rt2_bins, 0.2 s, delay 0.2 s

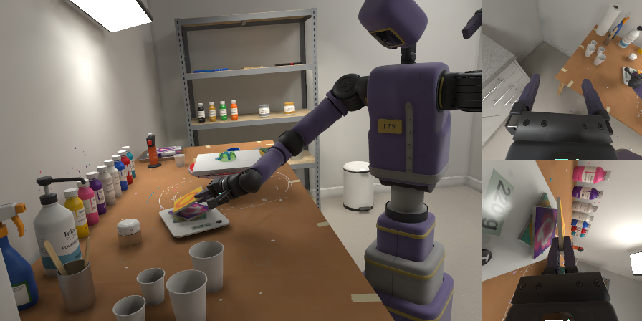R 454 -445 84, 32 -88 -35, 30 -26 92, 6. L 368 233 481, 85 -21 -48, -25 -97 -2, 68. Camera 1080 332 448, -70 -67 -25, -67 74 -8

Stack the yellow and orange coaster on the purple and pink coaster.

0 128 129 125 128 128 128 255 128 128 128 128 128 128 0
